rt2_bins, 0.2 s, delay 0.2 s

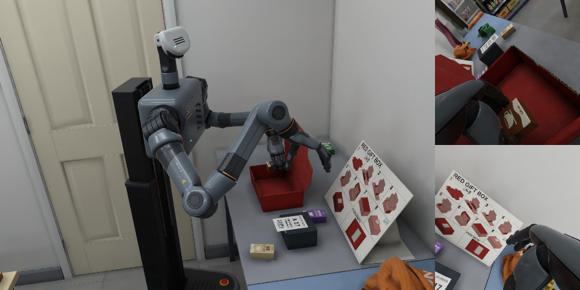R 561 -217 1146, 0 0 -100, 98 22 0, 96, tips 17 -13 122, 29 106 123, 6 107 125, -18 107 121. L 405 254 881, 6 14 -99, -36 93 11, 43, tips 17 -17 123, 26 -76 124, 6 -76 124, -15 -76 121. Base. Camera 601 -1352 1770, -25 87 -43, 97 24 -8

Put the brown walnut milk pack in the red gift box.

0 128 128 128 128 128 128 0 128 128 128 128 128 128 128 128 128 128 128 128 128 128 108 128 128 128 179 128 130 129 128 127 128 128 127 129 128 128 128 128 128 128
